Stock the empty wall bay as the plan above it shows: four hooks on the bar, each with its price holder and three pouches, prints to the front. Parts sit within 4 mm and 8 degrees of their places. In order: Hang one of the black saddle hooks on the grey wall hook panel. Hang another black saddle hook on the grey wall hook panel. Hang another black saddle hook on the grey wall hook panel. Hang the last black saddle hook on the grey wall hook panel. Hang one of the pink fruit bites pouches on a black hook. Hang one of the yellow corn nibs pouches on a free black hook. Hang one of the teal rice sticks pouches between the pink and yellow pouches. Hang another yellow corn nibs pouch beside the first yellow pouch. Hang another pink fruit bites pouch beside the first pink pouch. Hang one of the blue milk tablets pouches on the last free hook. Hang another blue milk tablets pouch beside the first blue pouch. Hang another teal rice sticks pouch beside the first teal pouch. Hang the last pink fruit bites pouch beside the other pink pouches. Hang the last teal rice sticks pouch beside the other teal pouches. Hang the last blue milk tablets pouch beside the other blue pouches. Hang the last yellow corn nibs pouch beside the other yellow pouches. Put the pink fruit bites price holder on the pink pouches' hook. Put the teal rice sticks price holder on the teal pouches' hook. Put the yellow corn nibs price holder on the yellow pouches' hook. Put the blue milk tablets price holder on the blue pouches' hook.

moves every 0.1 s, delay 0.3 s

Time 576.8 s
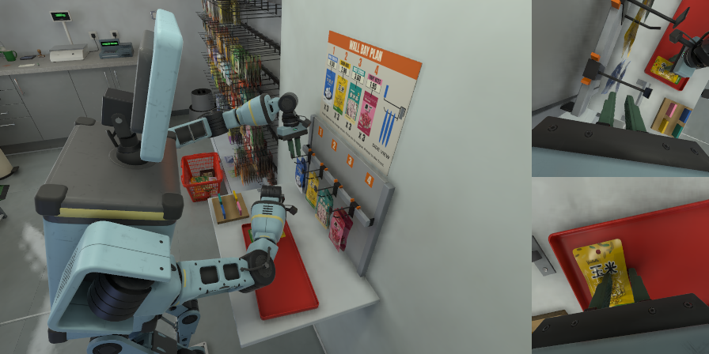C536 R504718441500600500527500404030e492667365 L530658495516596477412503453017e448629510

hold
hold
hold
R501503499500500500492
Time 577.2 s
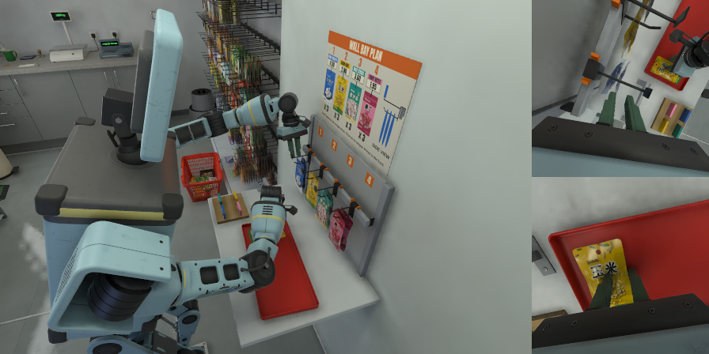C536 R504718441500600500527500404022e492667365 L530658495516596477412503453017e448629510

hold
hold
hold
hold
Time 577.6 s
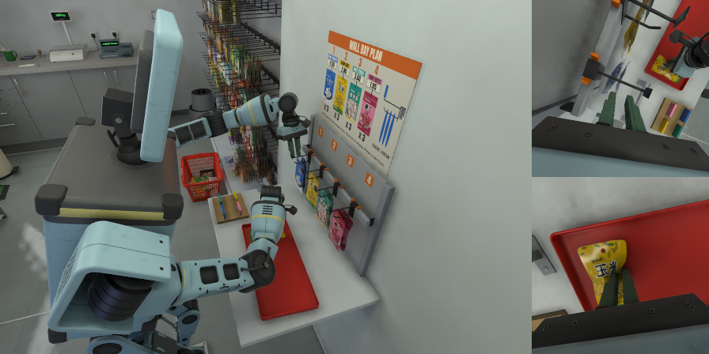C536 R504718442500600500527500404009e492667365 L530658495516596477412503453017e448629510

hold
R500502498
hold
hold
R501502499499500500495
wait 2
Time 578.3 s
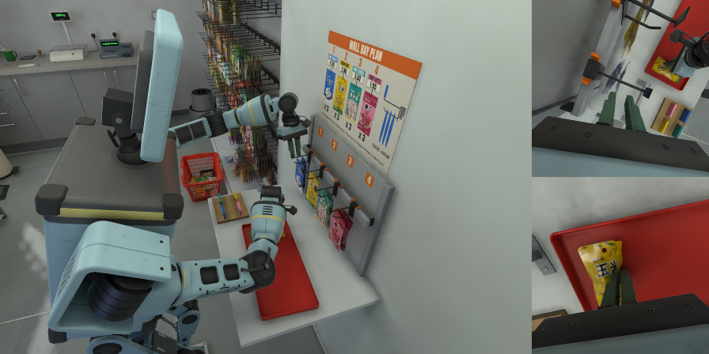C536 R504718441500600501527501404005e492667364 L530658495516596477412503453017e448629510

hold
hold
hold
hold
hold
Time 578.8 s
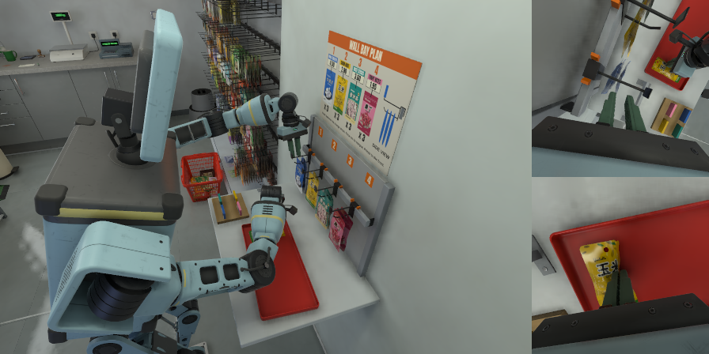C536 R504718441500600500527500404002e492667365 L530658495516596477412503453017e448629510

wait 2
R500495499
R500487499
R501475501501500499500
R501467502504499496500 L500499499
R503466502510497490500 L497492499
R504469502515494484500 L493483498
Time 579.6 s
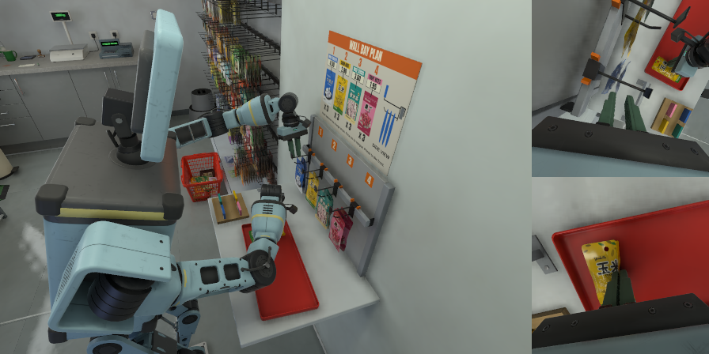C536 R504715441500600500527500404002e493666364 L530658495516596477412503453017e448629510

R505471502519492480500 L488471496500500499500
R505472502521492477500 L483466491501502497500
R505472500522492475500 L479471480502505492500
R505472498521492473500 L476482467502508488533
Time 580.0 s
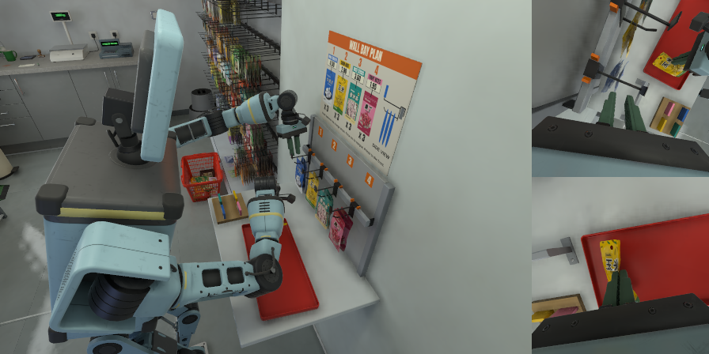C536 R505702442514598514532509406002e497665358 L529655494516596477412503453017e448627511

R505472495520493473500 L476493456503509486500
R505471493520493472500 L477501450503509485500e481509510
R505471490519494471500 L479506447503508486500e487508506
R505471487518495471500 L480508446503508488500
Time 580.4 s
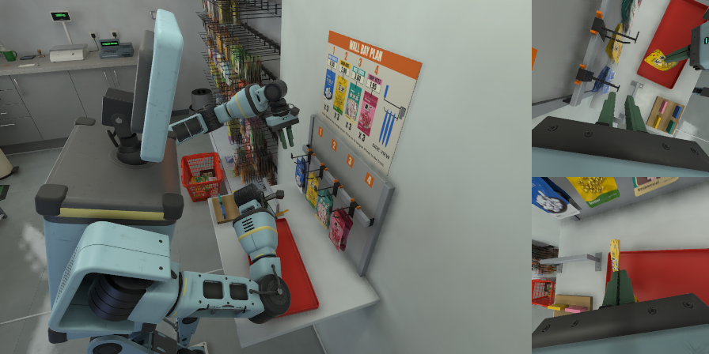C536 R508689442543577546549523416002e501668343 L520643486525594478410515459025e441626516

R504471484517496471500 L481510446504507489500
R504473483516497471500 L483511449504506490500
R503479485513499477500 L487509459502505492500
R502486488509499484500 L491507472501503495500
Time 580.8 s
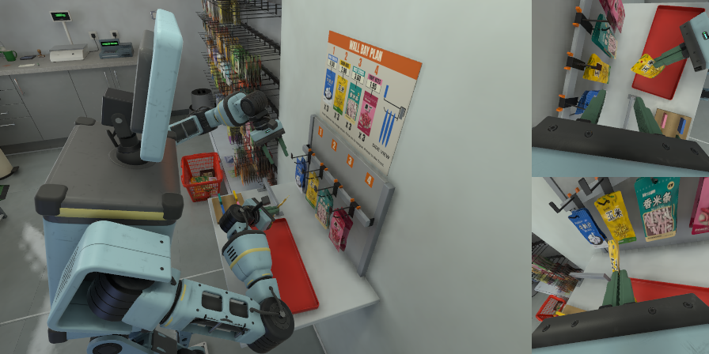C536 R509678438561543566564523426002e502670329 L512644467540589479411534470050e435630518

R501493494504500491500 L496504487
L499501496
hold
hold
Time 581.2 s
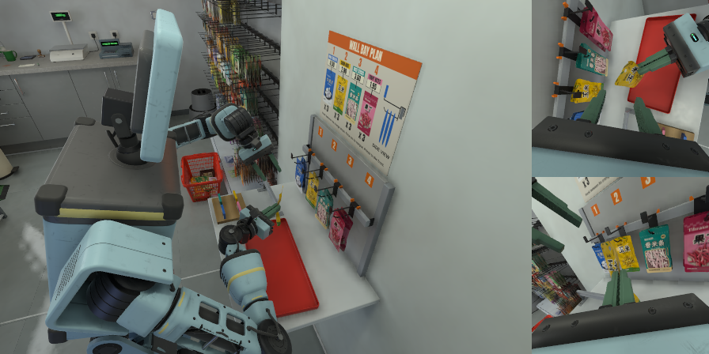C536 R511667431567502574573512433002e500673317 L505648446551584480414547479050e439634516

hold
hold
hold
hold
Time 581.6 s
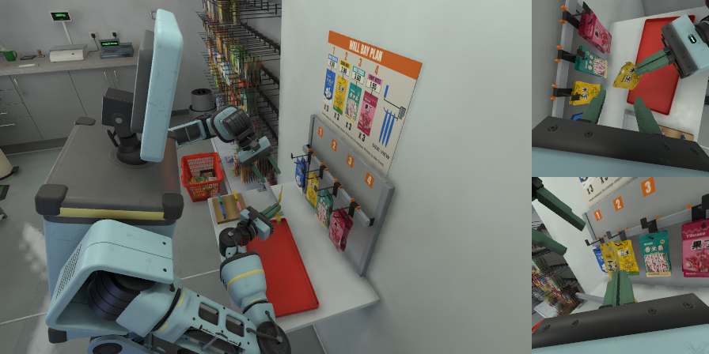C536 R511666431567499574574511433002e500673317 L505648445551583480414548480050e440634515

hold
hold
hold
hold
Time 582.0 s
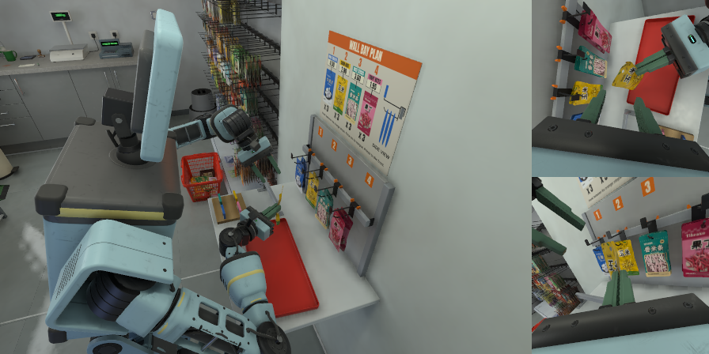C536 R511666430568499574573511433002e500673317 L505648445551583480414548480050e440634515

hold
hold
hold
hold
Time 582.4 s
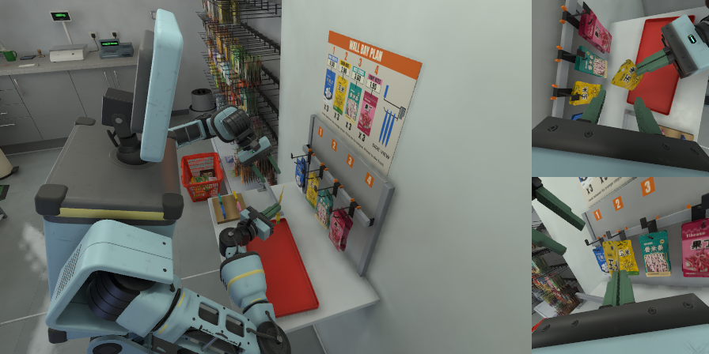C536 R511666430568499574573511433002e500673317 L505648445551583480414548480050e440634515

hold
hold
hold
hold
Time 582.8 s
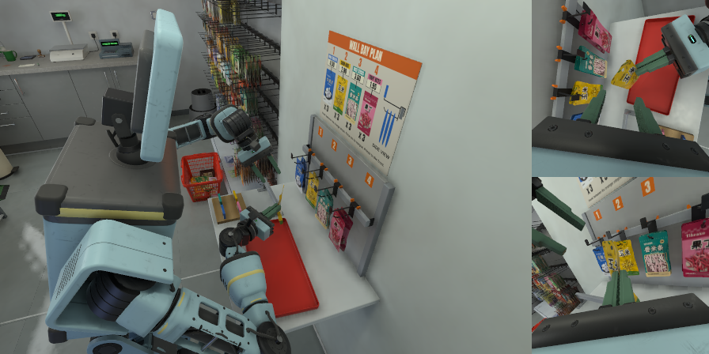C536 R511666430568499574573511433002e500673317 L505648445551583480414548480050e440634515

hold
hold
hold
hold
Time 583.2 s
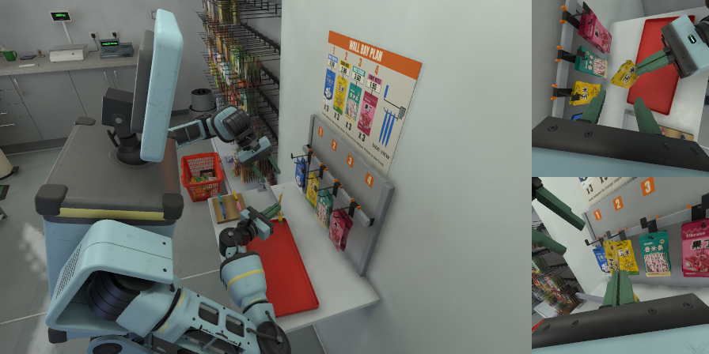C536 R511666430568499574573511433002e500673317 L505648445551583480414548480050e440634515

hold
hold
hold
hold
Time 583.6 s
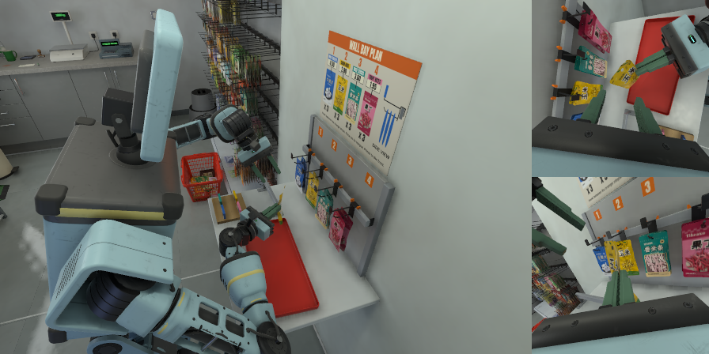C536 R511666430568499574573511433002e500673317 L505648445551583480414548480050e440634515

hold
hold
hold
hold
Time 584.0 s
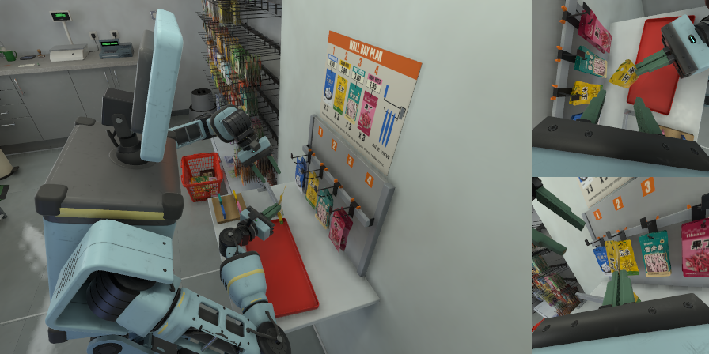C536 R511666430568499574573511433002e500673317 L505648445551583480414548480050e440634515

hold
L502502499500503505500
L506504498499505512500
L510505498498508520500
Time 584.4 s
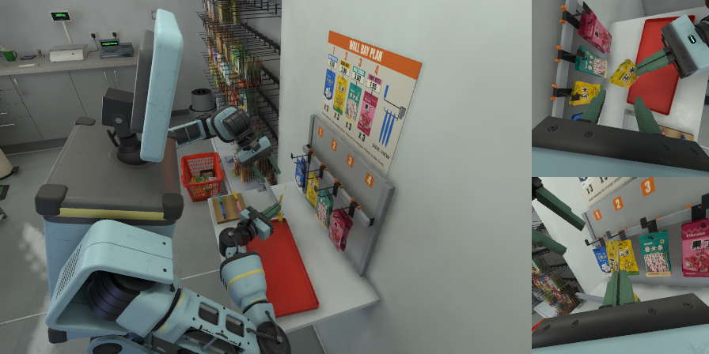C536 R511666430568499574573511433002e500673317 L505648445551583480414548480050e440634515

L513506497498511526500
L514505496498513529500
L513505496498513529500e534484471
L511507496498511526500e528478474
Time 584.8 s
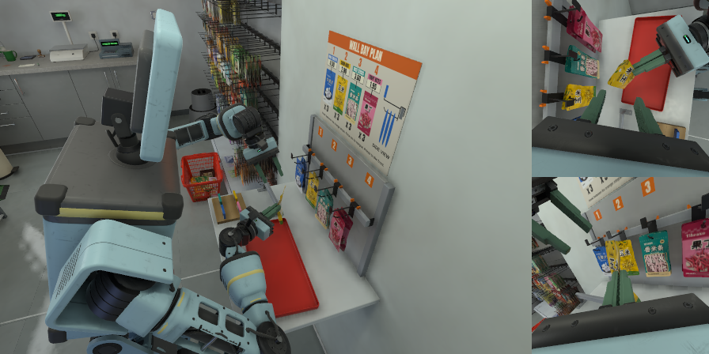C536 R511666431568499574573511433002e500673317 L507649445540589477408537484050e445633512

L508509496498508522500e522479478
L502516495499505513500e512489487
L498521494500502505500e503497497
L496519495e499502501
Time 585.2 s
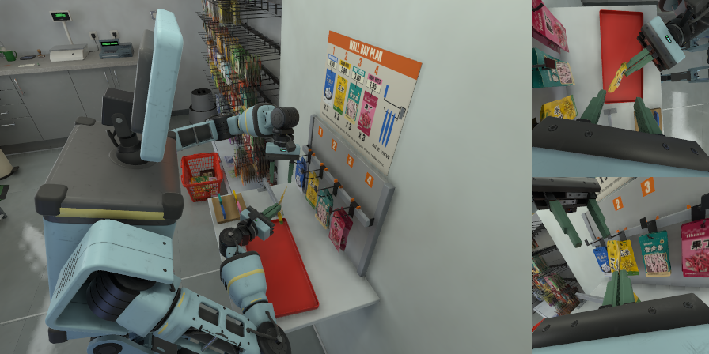C536 R511666430568499574573511433002e500673317 L513652443490595469401490503050e459627500

L497515496500500500460e498505502
L498507498500500500460
L499503499500500500460
L500499500500500500474
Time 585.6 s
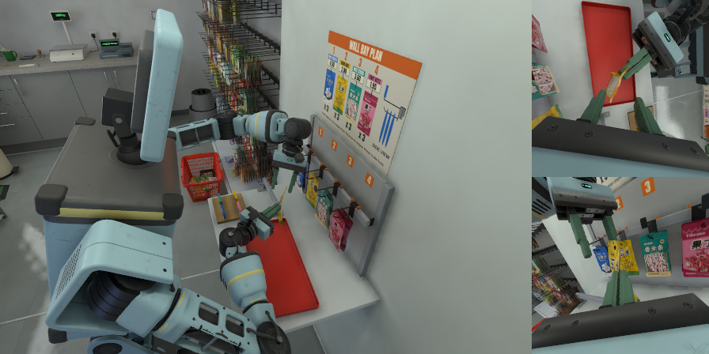C536 R511666431567499574573511433002e500673317 L513660440476592469403478508050e462624497

hold
hold
L500500500500500500495
hold
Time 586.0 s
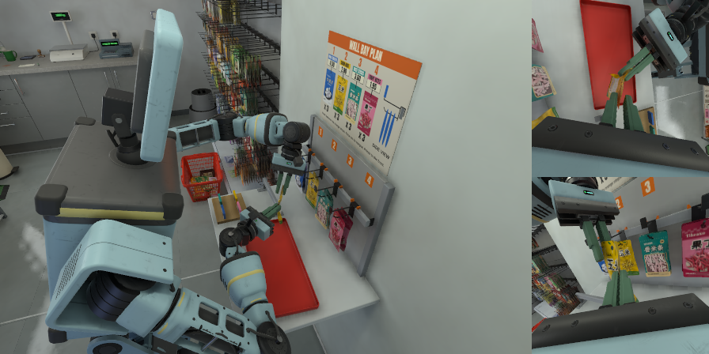C536 R511666430567499574573511433002e500673317 L512661440476592469403477509005e462625497

hold
hold
hold
hold
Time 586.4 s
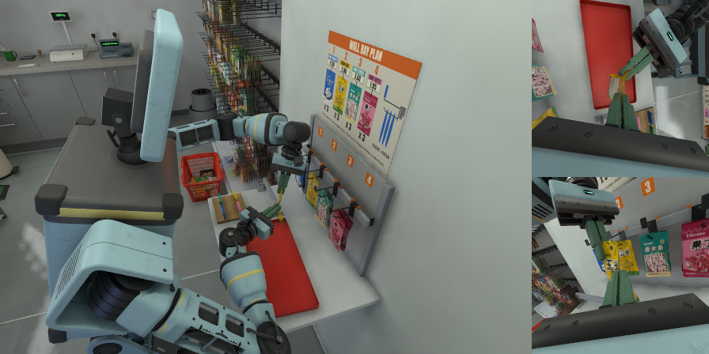C536 R511666430567499574573511433002e500673317 L512661440476592469403477509002e462625497

hold
R500500500501500500528
R499500499 L501500501500499500500
R497500496 L502501505501496500500
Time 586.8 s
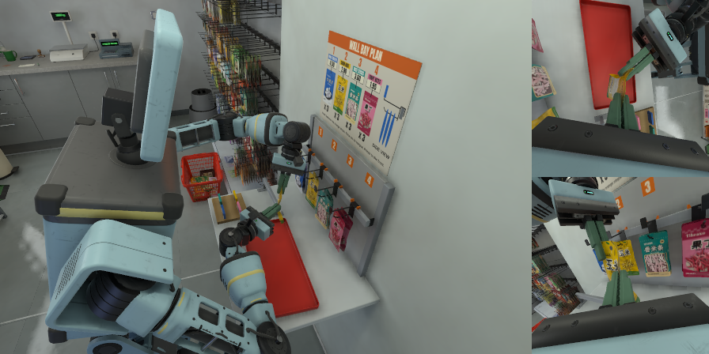C536 R511666430568499574573511433002e500673317 L512661440476592469403477509002e462625497

R493500493500499500500 L502501510502493499500
R487500492499496499500 L503502517503487499500
R482499494499493497500 L505503524505481499500
R483498509500490495500 L507505530506476499500
